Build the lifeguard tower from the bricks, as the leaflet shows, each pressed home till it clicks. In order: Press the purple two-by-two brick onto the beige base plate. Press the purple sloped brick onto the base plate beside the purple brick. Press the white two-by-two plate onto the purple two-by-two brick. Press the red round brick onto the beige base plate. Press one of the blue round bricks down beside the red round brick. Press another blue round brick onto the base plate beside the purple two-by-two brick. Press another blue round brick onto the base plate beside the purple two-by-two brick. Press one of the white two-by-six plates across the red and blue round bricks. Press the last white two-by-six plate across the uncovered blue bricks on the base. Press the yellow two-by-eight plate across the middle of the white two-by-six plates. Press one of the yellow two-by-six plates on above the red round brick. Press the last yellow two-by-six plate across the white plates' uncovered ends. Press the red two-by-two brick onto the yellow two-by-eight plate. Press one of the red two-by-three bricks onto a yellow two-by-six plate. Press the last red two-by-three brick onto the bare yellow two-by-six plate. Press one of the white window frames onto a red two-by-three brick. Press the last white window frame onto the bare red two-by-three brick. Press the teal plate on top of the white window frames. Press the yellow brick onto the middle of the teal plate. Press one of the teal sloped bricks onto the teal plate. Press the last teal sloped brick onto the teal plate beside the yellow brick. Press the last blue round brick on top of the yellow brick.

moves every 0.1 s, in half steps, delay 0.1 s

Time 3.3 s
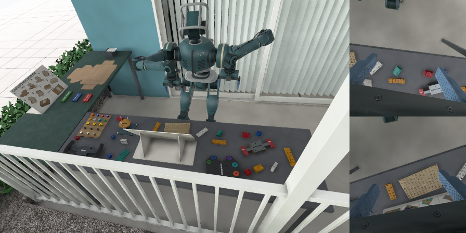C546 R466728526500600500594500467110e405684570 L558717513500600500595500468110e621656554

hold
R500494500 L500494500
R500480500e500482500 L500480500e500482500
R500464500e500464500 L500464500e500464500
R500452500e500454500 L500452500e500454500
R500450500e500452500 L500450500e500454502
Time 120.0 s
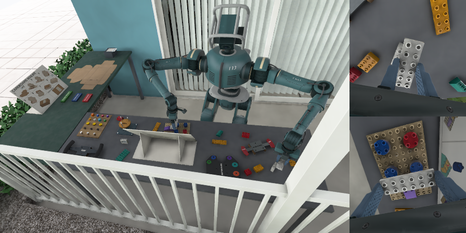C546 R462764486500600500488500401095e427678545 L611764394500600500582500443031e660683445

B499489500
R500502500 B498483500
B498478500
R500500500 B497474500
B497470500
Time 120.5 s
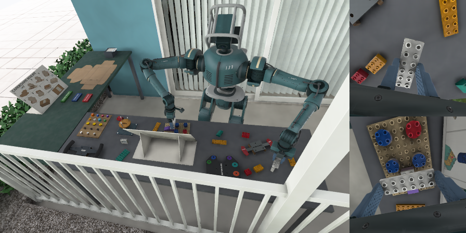C546 R457765489500600500488500401095e422678549 L606764398500600500582500443031e655683449

B497467500
B496464500
B496464500
B496463500
B496463500
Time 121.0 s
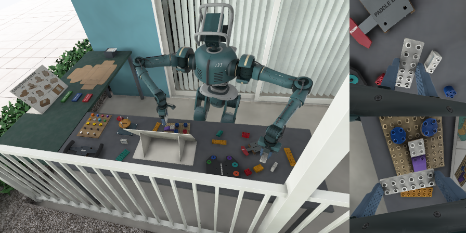C546 R440764501500600500488500401095e404678561 L589764409500600500582500443031e637683461

B496464500
B497467500
B497470500
B497474500
B498478500
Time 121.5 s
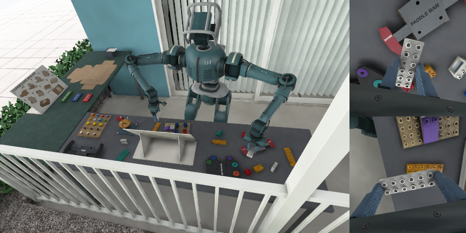C546 R426764511500600500488500401095e390678571 L575764419500600500582500443031e623683470

B498483500
B499488500
hold
hold
hold
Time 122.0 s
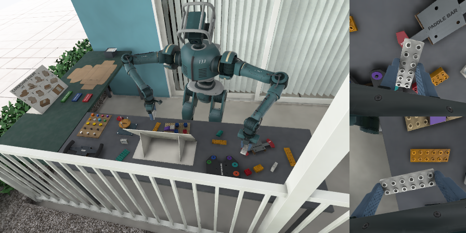C546 R420764515500600500488500401095e386678574 L569764423500600500582500443031e619683473

hold
hold
hold
hold
L492500508500498500500
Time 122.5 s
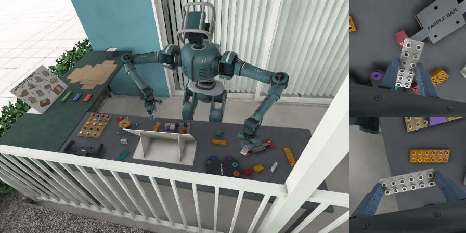C546 R420764514500600500488500401095e386678574 L569764422500600500582500443031e619683473

L477500515
L457502528500494500500
L440504542500490500500
L426504553500488500500
L416504559502488500500
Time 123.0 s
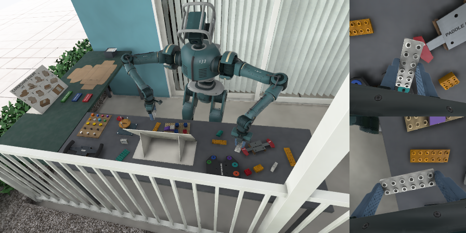C546 R420764514500600500488500401095e386678574 L559765430500600500585500448031e617683472

L414504561502488500500e459492466
L411506563502488500500e451492462
L413506563500488502500e443496462
L414506561500486500500
L416504561502486500500
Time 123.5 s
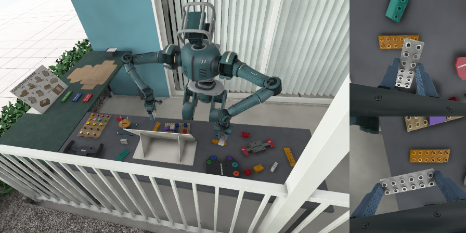C546 R420764514500600500488500401095e386678574 L536766446500600500591500458031e606682463

L413504563502486500500
L414504561500488502500
L412504561500488502500e413502469
L414504561502486500500e405506472
L411504563502486500500e401510478
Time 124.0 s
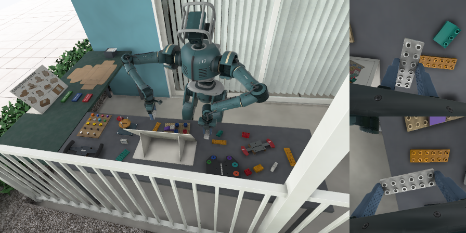C546 R420764514500600500488500401095e386678574 L514767462500600500595500469031e585683453

L414506561500486500500e398510486
L416504561500488500500
L414504561500488500500
L416506559500486502500
L424514555500488502500
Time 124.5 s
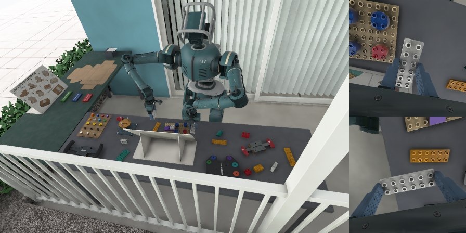C546 R420764514500600500488500401095e386678574 L488769480500600500598500482031e553687451

L436520548500490500500
L459524530502492500500
L479524513
L494516504500498502500e490504504
hold
